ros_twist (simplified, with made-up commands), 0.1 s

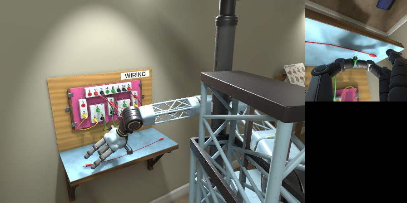R -466 581 790, -48 36 -80, -70 -70 10, 4, tips 0 -17 159, 30 94 176, 0 10 160, -30 94 176. Base. Camera -368 -366 1342, 14 95 -29, 99 -15 -1

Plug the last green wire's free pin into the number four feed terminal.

twist: {linear: {x: 0.050, y: 0.013, z: -0.013}, angular: {x: 0.05, y: -0.04, z: 0.75}}
gripper: {position: 0.000}
thumb: {thumb_x: 0.000, thumb_y: 0.000, thumb_z: 0.000}
index: {index_x: 0.000, index_y: 0.000, index_z: 0.000}
middle: {middle_x: 0.000, middle_y: 0.000, middle_z: 0.000}
ring: {ring_x: 0.000, ring_y: 0.000, ring_z: 0.000}
cmd_vel: {linear: {x: 0.000, y: 0.000}, angular: {z: 0.00}}
